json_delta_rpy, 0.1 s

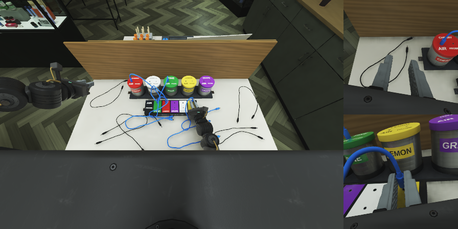R 535 -137 70, 97 22 -14, 22 -97 1, 12. L 513 422 271, 81 0 -59, -14 -97 -18, 28. Base. Head 0 63. Camera 110 0 709, 46 0 -89, 0 -100 0

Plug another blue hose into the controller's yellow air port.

{"right": {"grip": 0.00}}
